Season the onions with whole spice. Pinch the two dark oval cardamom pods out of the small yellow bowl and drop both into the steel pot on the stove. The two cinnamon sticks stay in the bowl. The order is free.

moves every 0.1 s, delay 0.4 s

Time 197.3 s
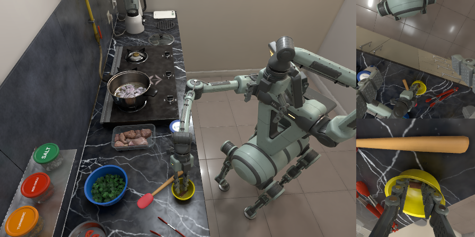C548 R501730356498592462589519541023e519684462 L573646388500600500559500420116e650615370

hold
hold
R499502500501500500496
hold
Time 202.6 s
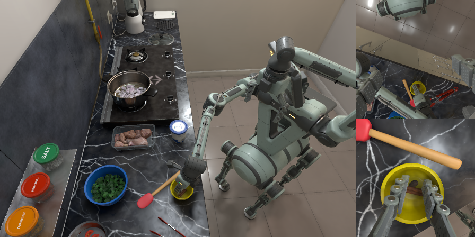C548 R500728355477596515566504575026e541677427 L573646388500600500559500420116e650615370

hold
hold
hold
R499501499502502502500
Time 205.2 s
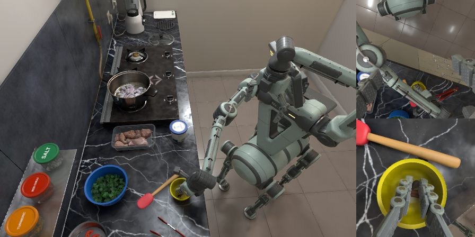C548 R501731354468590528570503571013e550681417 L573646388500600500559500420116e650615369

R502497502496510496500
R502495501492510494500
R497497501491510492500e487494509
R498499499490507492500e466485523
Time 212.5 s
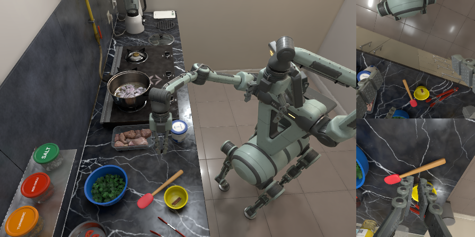C548 R481692383497597474600503503010e524663466 L573646388500600500559500420116e650615369

R481483547504508501500
R481485547504508501500
R481488547505508501500e504494517
R481490548505508502500e503493518
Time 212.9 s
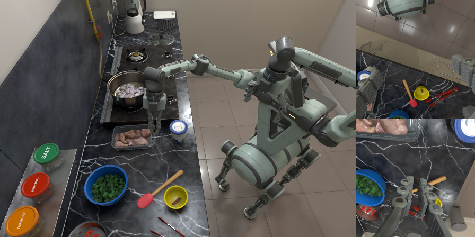C548 R472682406492598481599506489010e524657480 L573646388500600500559500420116e650615369

R481492548504508502500e502496518
R480495549503507501500e502498516
R480497549503506501500
R481498549504506501500
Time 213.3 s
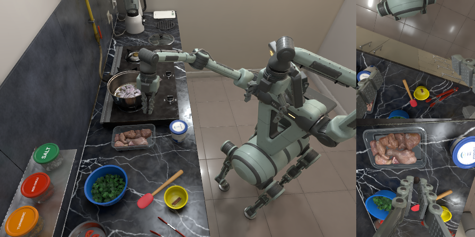C548 R465677424490599487598508479010e525655486 L573646388500600500559500420116e650615369

R481500549504506501500
R480502549503506501500
R481506548503505501500
R483515544502503501500e499507519
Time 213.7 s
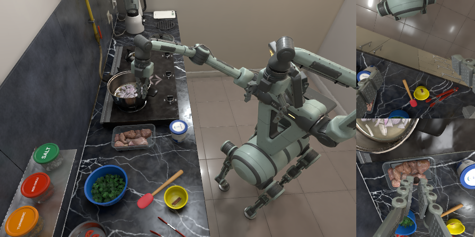C548 R456674447487599493594511469010e526654494 L573646388500600500560500420116e650615369

R485526537501502501500e499511526
R489531526
R493532515
R497525508
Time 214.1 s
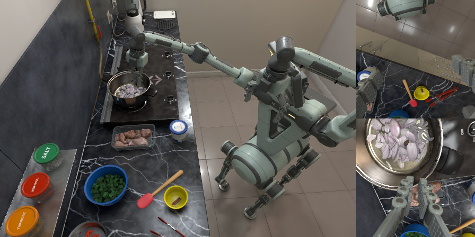C548 R448675469485599499591513461010e526656498 L573646388500600500559500420116e650615369

R498517505
R499508502
hold
hold
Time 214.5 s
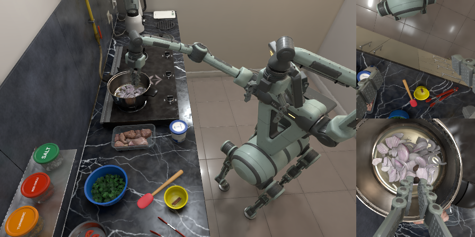C548 R443689481485599500591514460010e525664511 L573646388500600500559500420116e650615369

hold
R500500500500500500512
hold
hold
hold
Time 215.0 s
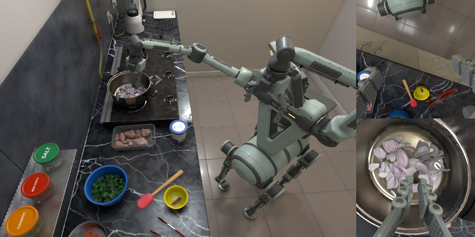C548 R443692482485599500591514460010e525665512 L573646388500600500559500420116e650615369

hold
hold
hold
hold
R503490500500500500518
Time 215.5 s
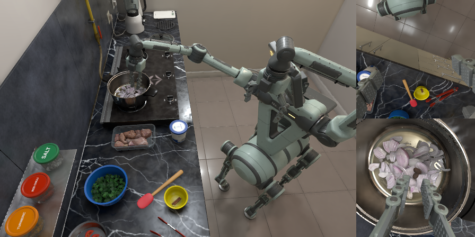C548 R443692482484599500591514460022e525665512 L573646388500600500559500420116e650615369

R505479500500500500540
R508469500500500500540
R510463501500500500540
R516461501500500500540
R522462501500500500540
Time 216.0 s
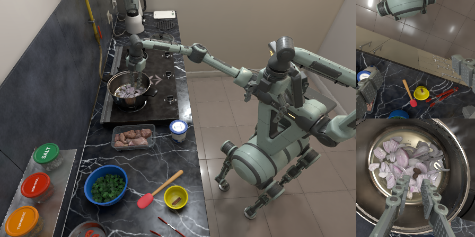C548 R443691483485599500591514460022e525664512 L573646388500600500559500420116e650615369

R529466501501500500540e513483511
R535471501501500500540e519478520
R535477502500500499530e522479522
R531481502e520481518
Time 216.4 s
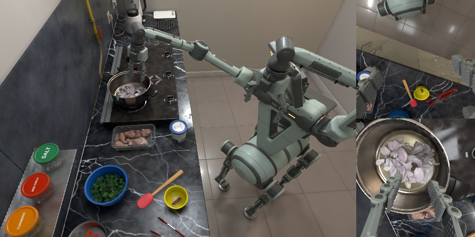C548 R448676483484599499591514460057e527658508 L573646388500600500559500420116e650615369

R524486501e517485513
R517491501e512490508
R509495500e507495503
R503499500
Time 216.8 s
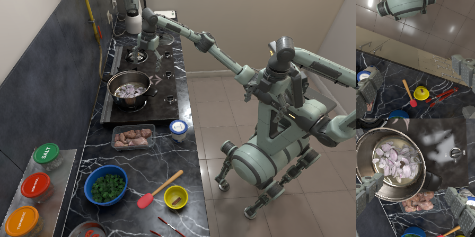C548 R464661483484599500591515460115e537647518 L573646388500600500559500420116e650615369

hold
hold
hold
hold
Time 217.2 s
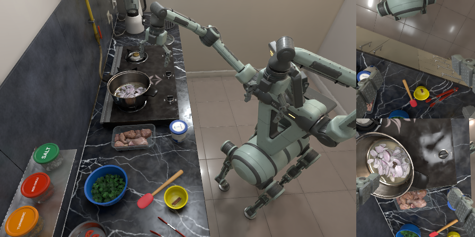C548 R471657483484599500591514460115e540644520 L573646388500600500560500420116e650615369

hold
hold
hold
hold
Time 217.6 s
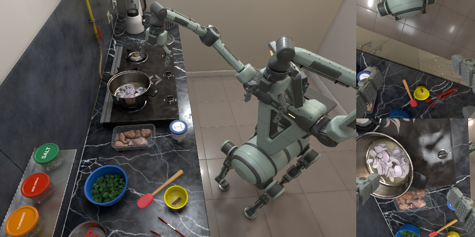C548 R471658483485599500591514460115e540644520 L573646388500600500559500420116e650615369

hold
hold
hold
hold
